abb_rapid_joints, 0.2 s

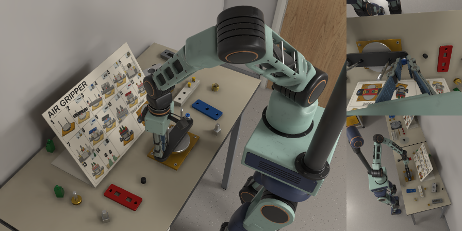R joints -72 43 -50 127 59 38 146, 362 183 92, 0 0 -100, -21 98 0, 18. Torso joints 435. Base. Camera -53 844 1054, 34 -61 -72, -87 -50 1
MoveAbsJ [-71.5,43.3,-50.1,126.8,58.9,38.0,146.0], vmax, fine, tool0;
g_MoveTo 17.5;
Set_torso [435.3];
Set_base [0.0,0.0,0.0];

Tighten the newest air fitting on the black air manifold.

MoveAbsJ [-71.4,43.5,-50.0,126.6,58.9,38.1,146.2], vmax, fine, tool0;
g_MoveTo 9.6;
